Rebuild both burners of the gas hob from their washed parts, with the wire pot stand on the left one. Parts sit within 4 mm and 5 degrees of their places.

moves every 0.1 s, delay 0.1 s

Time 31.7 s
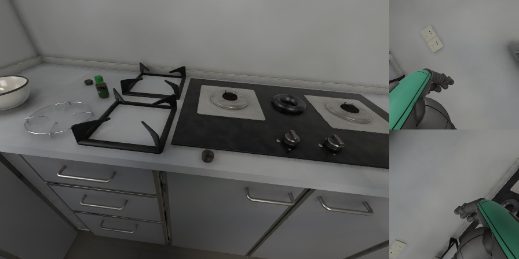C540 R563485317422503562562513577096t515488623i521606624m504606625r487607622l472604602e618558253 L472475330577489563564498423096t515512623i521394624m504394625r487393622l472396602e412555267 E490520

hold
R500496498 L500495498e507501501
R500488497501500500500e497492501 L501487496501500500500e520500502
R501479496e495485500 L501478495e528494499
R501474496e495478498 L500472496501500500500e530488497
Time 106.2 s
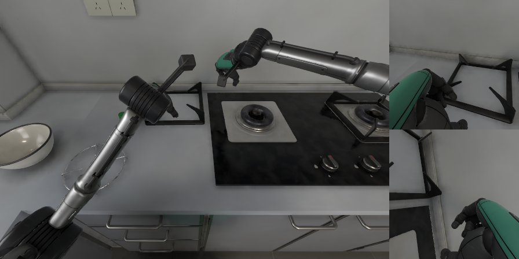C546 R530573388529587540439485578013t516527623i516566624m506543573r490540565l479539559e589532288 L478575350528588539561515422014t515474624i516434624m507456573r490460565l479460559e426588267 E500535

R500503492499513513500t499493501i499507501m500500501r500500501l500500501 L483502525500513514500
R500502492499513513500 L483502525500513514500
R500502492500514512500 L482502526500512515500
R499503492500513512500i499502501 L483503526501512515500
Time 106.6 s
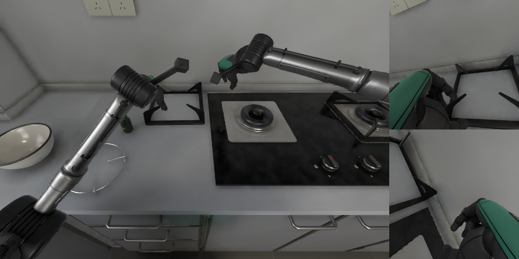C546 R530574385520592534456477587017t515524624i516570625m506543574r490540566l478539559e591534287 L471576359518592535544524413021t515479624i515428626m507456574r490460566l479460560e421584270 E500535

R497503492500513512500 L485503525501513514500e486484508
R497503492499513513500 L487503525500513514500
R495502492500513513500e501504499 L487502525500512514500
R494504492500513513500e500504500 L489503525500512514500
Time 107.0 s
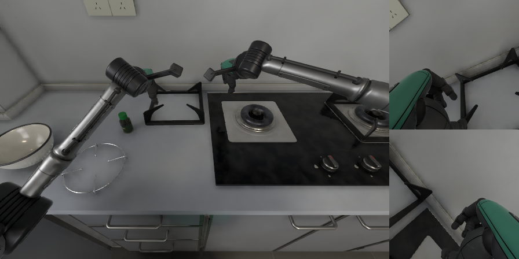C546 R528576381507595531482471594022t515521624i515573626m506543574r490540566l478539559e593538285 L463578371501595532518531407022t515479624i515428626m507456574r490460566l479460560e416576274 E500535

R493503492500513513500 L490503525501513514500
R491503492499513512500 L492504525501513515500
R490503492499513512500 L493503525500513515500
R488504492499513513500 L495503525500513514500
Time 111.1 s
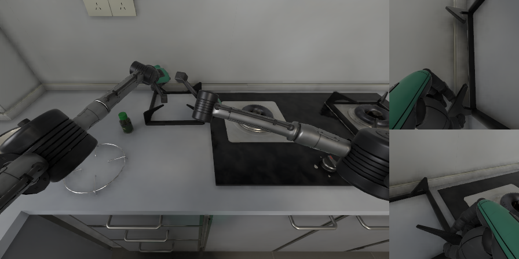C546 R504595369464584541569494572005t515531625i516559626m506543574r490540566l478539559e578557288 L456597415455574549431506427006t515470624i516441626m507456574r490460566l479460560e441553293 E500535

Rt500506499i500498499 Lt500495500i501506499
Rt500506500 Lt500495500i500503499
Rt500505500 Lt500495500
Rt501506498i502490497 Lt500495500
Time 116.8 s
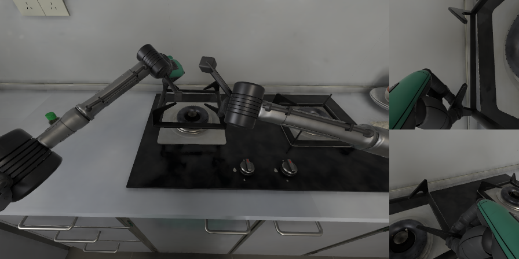C546 R519576345466584542572494569000t515541623i516554626m506545563r490542556l478541551e597551279 L473579392456574550429506430000t515460624i517447626m507455563r489457556l478458551e423559287 E500535

hold
R501509495502501498500 L502509497502501498500
R502521493504501497500 L505520495504501497500
R502528493503501497500t506536479i510459472r500501499 L504527495503501497500
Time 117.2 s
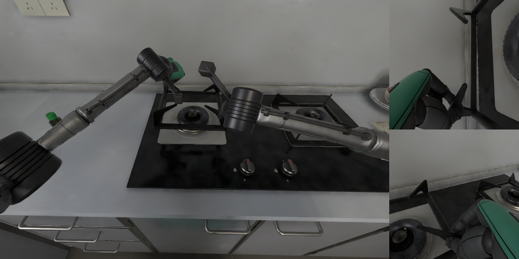C546 R520579344468584544572492569000t515541623i516554626m506545563r490542556l478541551e598552279 L473582392458574552429509430000t515460624i517447626m507455563r489457556l478458551e423560287 E500535

R501525496502500498500 L502524497
R500520497 L500519498501500499500
R500514498e500503498 L500514499
R500510499e500501499 L500509499
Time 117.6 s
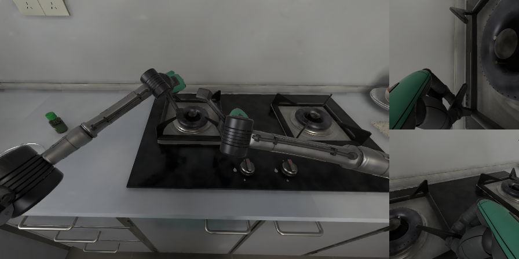C546 R520590343470584546572489568000t516541623i516554626m506545563r490543556l478541551e598557277 L474592391460574554429512431000t515460624i517447626m507455563r489457556l478458551e422566284 E500535

R500506499e500501499 L500506499
Re501501500 L501502498
R501499498
L500500499
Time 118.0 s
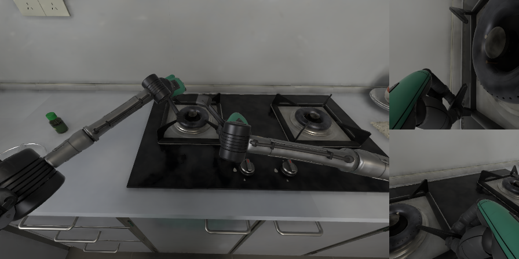C546 R520592343470583546572489568000t516541623i516554626m506545563r490543556l478541551e598557277 L474594391460574554429512431000t515460624i517447626m507455563r489457556l478458551e423567283 E500535

R500499500 Lt507463479i510542471
hold
R501499501 L500500500
R502499501500499500500 L501500500
R502499501 L501500500500499500500
hold
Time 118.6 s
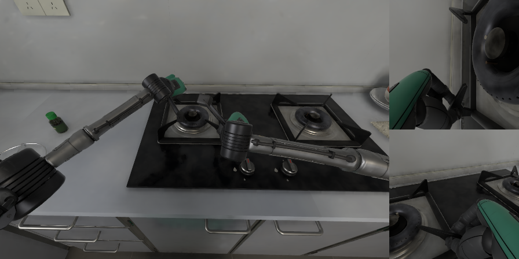C546 R521592343470583546572488569000t516541623i516554626m506545563r490543556l478541551e598557277 L474594391460574554429512431000t515460624i516447626m507455563r489457556l478458551e423567284 E500535

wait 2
R500501500t502520491i504477489 L500501500t503480492i504524489
Rt500501500i500499500 Lt501500500i500501500
Rt500499500i500501500 Lt500501500i500499500
R500500500t500499500i499501500 Lt500501500i499499500
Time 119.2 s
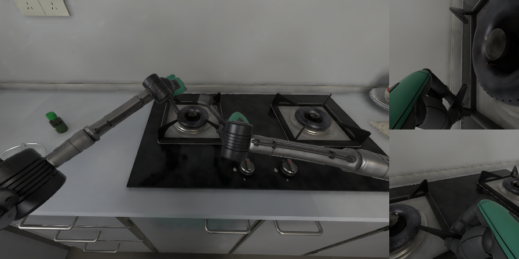C546 R521592343469583546572488569000t516539624i516556626m506545563r490543556l478541551e598557277 L474594391460574554429512431000t514463624i516445626m507455563r489457556l478458551e423567284 E500535

Rt500499499i500501499 L500500501t500501499i499499499
R500497500t500498499i500502499 L500497500t501502499i500498499
R500488500t500491500i499509499m500500502r500498504l500499502 L500487500t501508500i499490499m500501504r500500503l501502502
R500477500t499485501i498515500m500499507r500499504l501498505 L500477500t501514500i499485499r500501504l500501503
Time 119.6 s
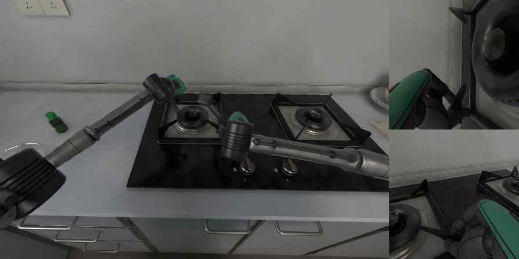C546 R521592343469583546572489569000t516537623i516557625m506545563r490543556l478541551e598557277 L475594391460574554429512430000t515464623i516444625m507455563r489457556l478458551e423567284 E500535

R500467500t499483501i499517500m500500505r500498507l500499504e500487505 L500467500t500517501i499483500m500501508r500502507l501502505
R500462500t500488500m500500502e500484506 L500462500i500487500l500501504
R500464500t500493500m500500502r500499505l500500502e499485506 L500463500m500500506r500499503l500500502
R500472500m500499505r500500502 L500472499r500500502l500500502
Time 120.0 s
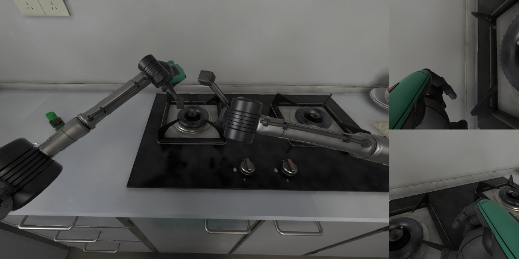C546 R521578343469583546572488569025t515519624i515575625m506544569r490540563l478540556e598553278 L475580391460574554429512430026t515482624i515425625m507457571r490459563l478461557e423563286 E500535

R500484500r500500502 L500484500r500500502
Rm500500503l500500502 Lr500501502l501500502
hold
Ll501500501
L500500499r500500501
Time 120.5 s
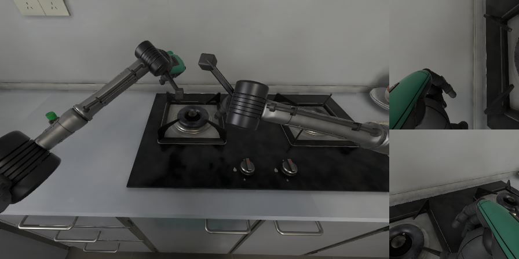C546 R521572343469583546572489569028t515517624i515576625m506544574r490540566l478540559e598550280 L475574391460574554429512430028t515483624i515423625m507457574r490460566l479460559e423560287 E500535

hold
R500500500l501499501
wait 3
B499502504
B495510518
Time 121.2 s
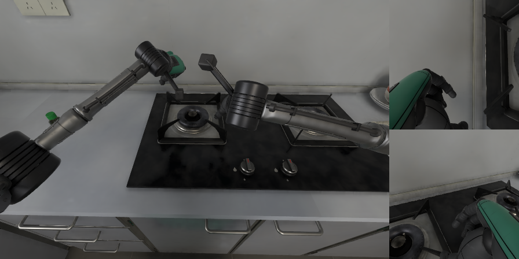C546 R521572343469583546572489569028t515517624i515576625m506544574r490540566l479539560e598550280 L475574391460574554429512430028t515483624i515423625m507457574r490460566l479461559e423560287 E500535

B490521535
L494498498500500500500 B486531550
L493498498 B483536559
R497499499 B482536561
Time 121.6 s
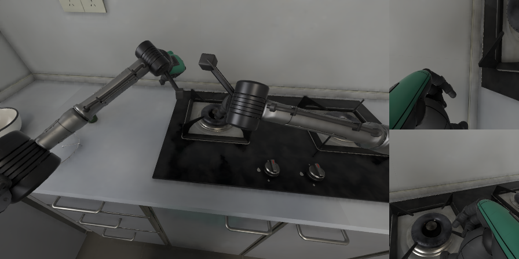C546 R521572343469583546572489569028t515517624i515576625m506544574r490540566l479539560e602550278 L474574391459574554429511430028t515483624i515423625m507457574r490460566l479461559e426560290 E500535

B484532554
B488524542
B493514525
B497508514
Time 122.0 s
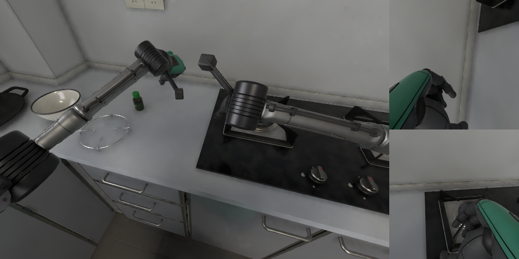C546 R521572343470584546572488569028t515517624i515576625m506544574r490540566l479539560e601550280 L475574391460574554429512430028t515483624i515423625m507457574r490460566l479461559e425560289 E500535

B498513519
B497525535
B494535550
B492541558
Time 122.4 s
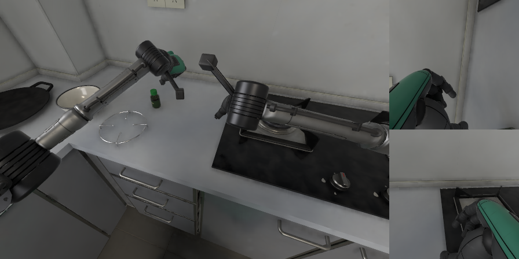C546 R521573343469583546572489569028t515517624i515576625m506544574r490540566l479539560e597550279 L474574391459574554429511430028t515483624i515423625m507457574r490460566l479461559e422559287 E500535

B492541559
B494536552
B496526539
B498514521
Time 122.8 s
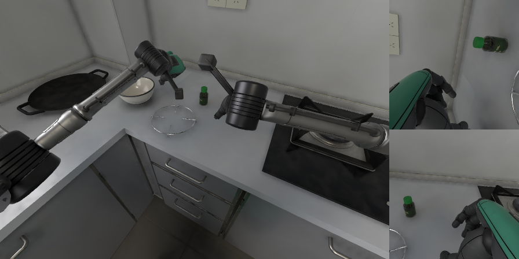C546 R521572343470584546572488569028t515517624i515576625m506544574r490540566l479539560e599550280 L475574391460574554429512430028t515483624i515423625m507457574r490460566l479461559e424560287 E500535

hold
hold
hold
hold
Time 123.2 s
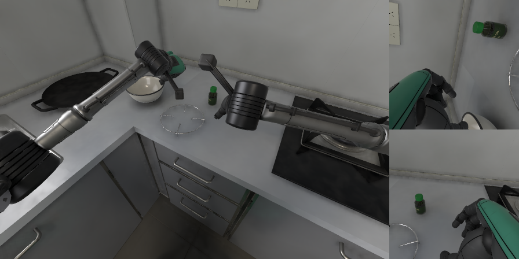C546 R521572343469583546572489569028t515517624i515576625m506544574r490540566l479539560e598550280 L474574391459574554429512430028t515483624i515423625m507457574r490460566l479461559e422560287 E500535

hold
hold
hold
R499502502500498500500t500501500 L501501497498499496500t500499500
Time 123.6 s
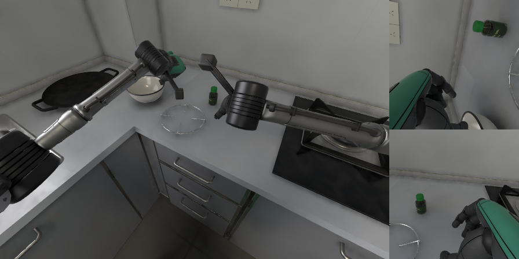C546 R521572343469583546572488569028t515517624i515576625m506544574r490540566l479539560e598550280 L475574391459574554429512430028t515483624i515423625m507457574r490460566l479461559e423560287 E500535

R495504505500495499500t500507500i500494500 L499503494496497491500t500493500i500506500
R492506508501493499500t500511500i500489500 L498505492495495487500t500489500i500511500
R491507510501492499500t501510499i501491499m500500499r500500499l500500499 L498506491494495485500t500499500i500502501
R491508512501491498500t500499500i500500501m500500501r500500501l500501500 L498507491493495484500t501489497i501510498m500500499r500500498l500500499
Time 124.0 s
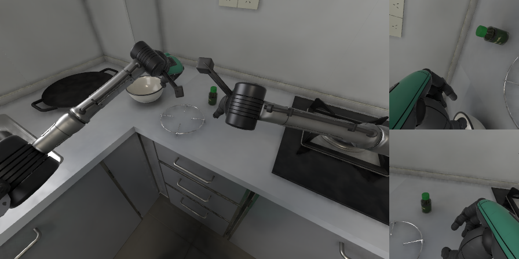C546 R519574346467584544566487574016t515525624i515568625m507544574r490540566l479539560e598550279 L475576388468582547435517426017t515475625i515431625m507457574r490460566l479461559e422561286 E500535

R490508513501490498500t500502500i500498500l500501500 L499506491492494484500t500499500i500502500m499500501r501500500l500501500
R489509513501490498500t500512497i501488497m500500499r500500499l500500499 L499507490492494483500t500497500i500504500
R489509513501490498500t500501500i500497500m499500500r500500499l500499500 L498507490493494483500t500495499i500506499m499500500r500500501
R489509512501489499500t500503500i500497500 L498508490493495484500t502477493i503523492m500500497r499500497l500499498
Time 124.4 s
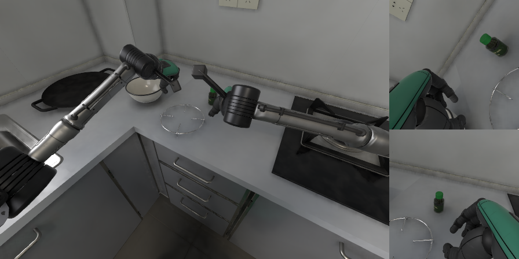C546 R514578351464584540554484582005t515532623i516561624m507544573r490540566l479539559e597551280 L475580384486592536446524419012t515472624i516434625m506457574r491460566l479461559e420565283 E500535

R489508512501489499500t501514496i502487496m500500498r500500498l500500499 L498508490493495484500t500498500i500502500m501500500r499500500l500499500
R490509513501490498500t500498501i499503501m500500501r500500501l500500501 L498508490493494484500t501491498i501508498m500500499r500500498l500499499
R489509513501490498500m500500501l500500501e496498503 L498507490493494484500t499512504i498488504m500500502r500500502l500500501
R489508513501489499500 L498508490492495483500t499509502
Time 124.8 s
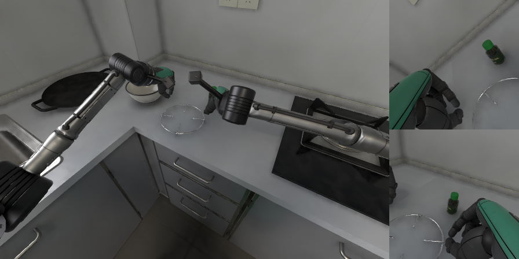C546 R509582357461585535541482590001t516535623i516559624m506543574r490540565l478539559e596552281 L475583379507596526459527413000t516461622i517446623m506457573r490460565l478460558e417570279 E500535

R489508513501489499500 L498508490492495483500t499510502
R490509513501490498500i500501500 L498509490493495484500
R490508512501491498500 L498509490493494484500
R491507511501491499500 L498509490493494484500
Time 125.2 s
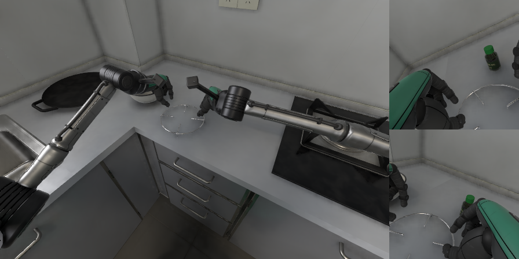C546 R504586363458586529526480595011t515528625i515565626m506544574r490540566l478539560e594552282 L475587375529594518473526407010t515471624i515436626m506457574r490460566l478461559e415575274 E500535

R492506509501492499500 L498508490493495485500
R494505507500494499500 L499506492494496487500
R496503505500496499500 L499504494496497491500
R498501503 L500502497498499495500
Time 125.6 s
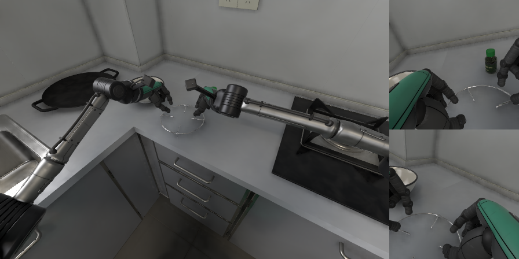C546 R501589366456586525515480597011t515528625i515565626m506544574r490540566l478539560e591552284 L475590371547588512485521404011t515472624i515436626m506457574r490460566l478461559e414580269 E500535

hold
hold
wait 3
R499500499 L500501500
hold
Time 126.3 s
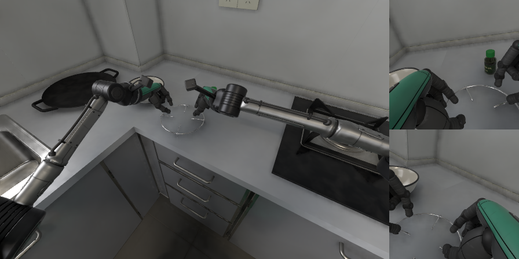C546 R500589367456586525514479597011t515528625i515565626m506544574r490540566l478539560e591552284 L475591371549586511486521403011t515472624i515436626m506457574r490460566l478461559e414581268 E500535

R499500500
hold
hold
R498509501 L498509502
R497518503500501500500 L497519505
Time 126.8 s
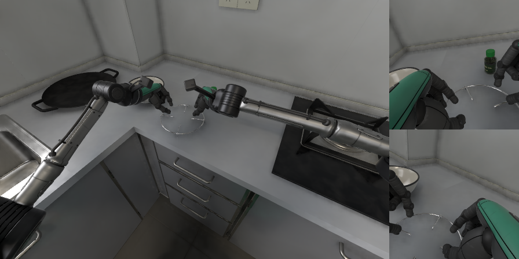C546 R500589367456586525514479597011t515528625i515565626m506544574r490540566l478539560e590552284 L475591371549586511486521403011t515472624i515436626m506457574r490460566l478461559e414581268 E500535

R497524504e494509501 L497525506
R498523504e495508501 L498524505
R500519502e496508499 L499520502
R500513500e497506498 L499513500
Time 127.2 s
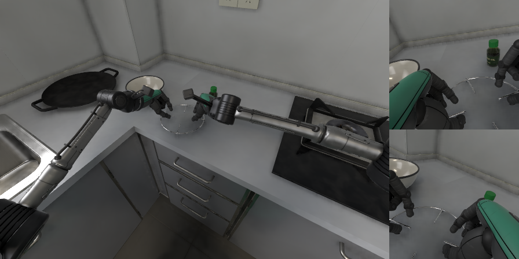C546 R499598368457586525515479597011t515528625i515565626m506544574r490540566l478539560e588555284 L474600372549587511485520403011t515472624i515436626m506457574r490460566l478461559e415583267 E500535

R500506499e499503499 L500506499
Re500501500
L500501500
hold
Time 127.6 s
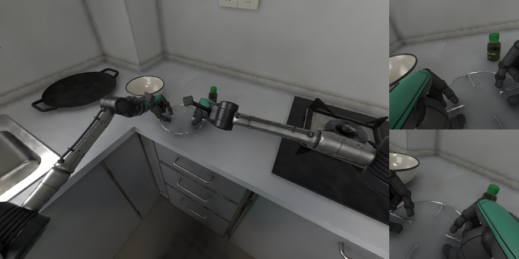C546 R499602368457586525515479597011t515528625i515565626m506544574r490540566l478539560e587557284 L474604373549586511485521403010t515471624i515436626m506457574r490460566l478461559e416584266 E500535

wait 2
Rt500506500i500494500 Lt499496500i500506500
hold
Rt500506500i501494500 Li501506500
Rt500505500i501494500 Lt500496500i501506500
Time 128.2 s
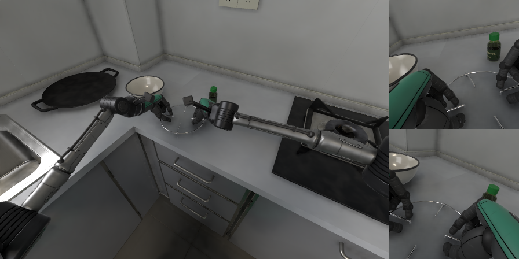C546 R499602368457586525515479597005t515532625i515561626m506544574r490540566l478539560e587557284 L474604373549587511486521403005t515469624i515440626m506457574r490460566l478461559e416584266 E500535

Rt500505500i501494500 Li501506500
Rt500505500i501494500 Lt500496500i501506499
Rt500505500i501495499 Lt499496500i500505499
Rt500502499i500496499 Lt499496500
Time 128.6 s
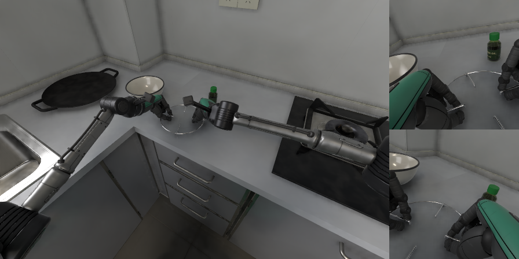C546 R499602368457586525515479597000t515538625i517554626m506544574r490540566l478539560e587557284 L474604373549587511486521403000t516464624i517447626m506457574r490460566l478461559e416584266 E500535

Rt500506497i500493497m500500498r500500498l501500499 Lt499496500
Rt500509496i501490496m500500497r500500497l501500497 Lt500498499i500503499r500500499
Rt501510497m500500497r500500497 Lt500494498i501507498m500500497r500500498l501500499
Rm500500497r500500497l501500497 Lt501493497i502509497r500500497l501500497
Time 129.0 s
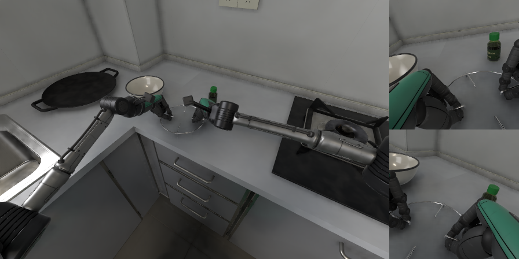C546 R499602368457586525515479597000t515539624i516552625m506544573r490540565l479539559e587557284 L474604373549587511486521403000t515462625i517448626m506457574r490460566l478461559e416584266 E500535

Rt501506498m500500497r500500497l501501497 Lt501495498i501505498m500500497r500500497
Rt501504499i501496499m500500497r500500497 L500499500t500497499i500503499m500500497r500500497l500500498
Rm500500497r500500497l500500498 Lm500500497r500500497l500499498
Rm500500497r500501497l500500498 Lm500500497r500499498
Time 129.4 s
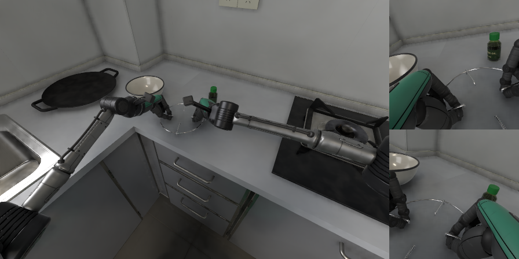C546 R499602368457586525515479597000t515541624i517551625m506544568r490540560l479540555e587557284 L474604373549587511486521403000t515461624i517450625m506457570r490460562l479460556e416584266 E500535

Rt501506498i501493498m500500497
R500494500t501507498m500500497l500501499 L500494500
R500483500m500501498r499501499l500501499 L500483499
R501474500t501508498i501492497r499501499 L499475499
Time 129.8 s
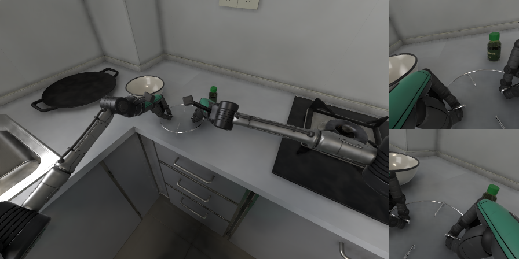C546 R499601368457586525515479597000t514540624i517550625m506544565r491541558l479540553e587557284 L474603373549587511486521403000t515461624i517450625m506457568r490459561l478460555e416584266 E500535

R501472501500499500500t502509497i501492497m500501499l500501499 L500472498500499500500e494492505
R502475502500496500500r500501499 L501473497500496500500
R505478504500492500500t502508498i501493498 L503477496500492500500
R507482505500489500500t501505499i500496499m500500501r500501500l500500501 L505482494500490500500
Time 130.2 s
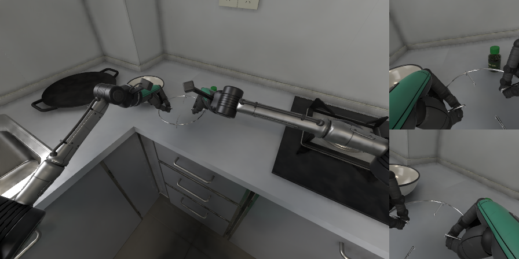C546 R499590369456586524513479597000t514540624i517550625m506545563r490542557l478541552e589552285 L474593372549586513488521403000t515461624i517450625m506457568r490459561l478460555e414581268 E500535

R507484506500488500500m500499503r500500502e509483499 L507485492500488500500
R507486507500487501500t501507498i501495498l501499502 L507486492500487500500t501495499i501505499r500499499
R507486507500486501500t501508498i501493498 L507487492499487500500t501494498i501506498m500499499l500500499
R507486506500486500500i501492497 L507487493499487500500t501493498i501506498m500499498r500499498
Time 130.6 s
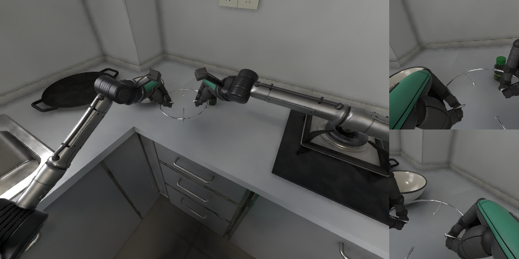C546 R502584371452586517496479598000t514540625i517551625m506544566r490542558l478541553e592546285 L476586370546586521505521402000t515461624i517450625m506457568r490459561l478460555e415583267 E500535

R506486506500487500500t502509497m500500499l500500499 L507486493500487500500t501491498i501506498m500499498r500499498l500499498
R505487506500487500500t502510497i502490497r500500499l500501499 L507487493500487501500m500500497r500499497
R505487506500487500500m500501498r500501498l500501498 L508487493500487501500t501490497i501508497l500499498
R504487506500489500500m500501498 L507488494500488500500t501490497m500500498
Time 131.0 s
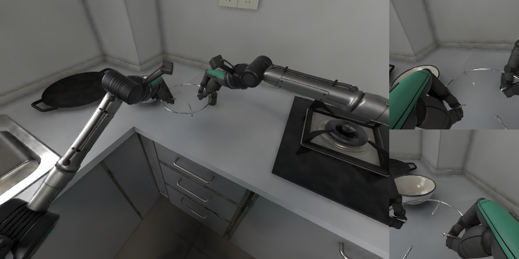C546 R504578373450586507477479595000t514541624i517551625m506544566r490542559l479541553e593542285 L479580367541586529524521405000t515461624i517451625m506455565r490458558l478459553e420584268 E500535

R503491504500491500500t502512496i501490496r500501498 L506491495500491500500
R502495502500494500500i501490496 L504494497500495500500t501491498i501507498
Rm500500499 Lt501494499i501504499m500500501
L500499499m500500502r500501502l501501502
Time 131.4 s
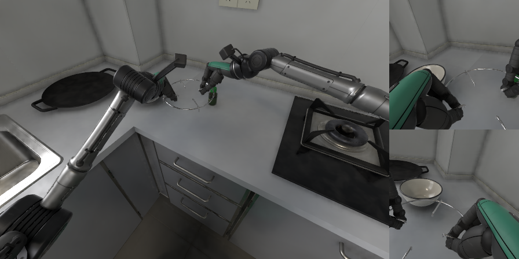C546 R506574375449586500464479591000t514539625i517549625m506545564r490543556l478541552e591542286 L481576365537586535537521409000t515461624i517451625m506455563r490457557l478458552e424585270 E500535

Lm500501503
R500499499 Lt500494498m500501503r500501502l501501502
Rl500501499 Lr500500502 B500497496
R500499500 B501489482
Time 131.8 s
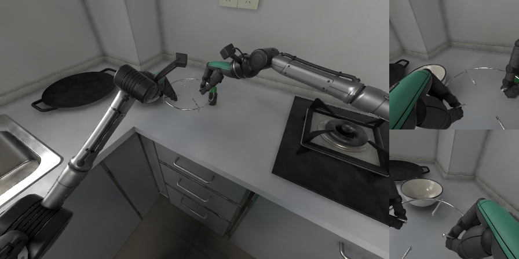C546 R506574375450586500464479591000t513539625i517548625m506545563r490543556l478541551e591542286 L481576365537586535537521409000t515460625i517450625m506456566r490458559l479459553e425585270 E500535

Li501506498m500500501l500500501 B502477464
B503467449
B503461441
B503460439
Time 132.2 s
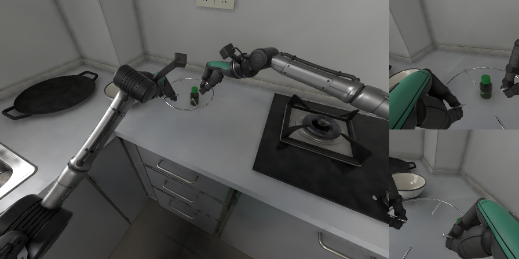C546 R506574375450587500464479591000t513539625i517548625m506545563r490543556l478542551e592542286 L481576365537586535537521409000t515460625i518450625m506456568r490458560l479459555e425585270 E500535

Li500506498 B503464444
B502472456
B501483473
B502491486
